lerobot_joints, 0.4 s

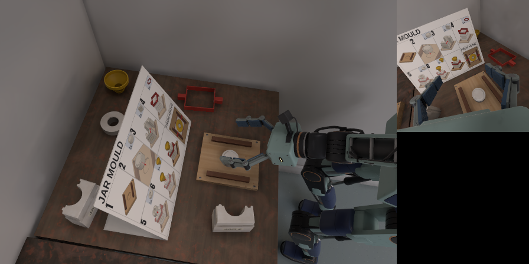R joints -80 47 -47 143 19 -41 -144, 500 168 192, 85 2 -52, 2 -100 0, 120. Torso joints 366. Base. Camera 453 578 893, 18 -48 -86, -91 -41 4
{"j1.pos": -79.6, "j2.pos": 46.7, "j3.pos": -46.8, "j4.pos": 142.9, "j5.pos": 18.6, "j6.pos": -40.5, "j7.pos": -144.1, "grip.pos": 87, "t1.pos": 365.6, "forward.pos": 0.0, "left.pos": 0.0, "turn_left.pos": 0.0}

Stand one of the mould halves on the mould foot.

{"j1.pos": -66.2, "j2.pos": 45.9, "j3.pos": -44.5, "j4.pos": 142.0, "j5.pos": -7.6, "j6.pos": -54.5, "j7.pos": -142.9, "grip.pos": 95, "t1.pos": 365.6, "forward.pos": -0.2, "left.pos": -0.1, "turn_left.pos": 0.0}
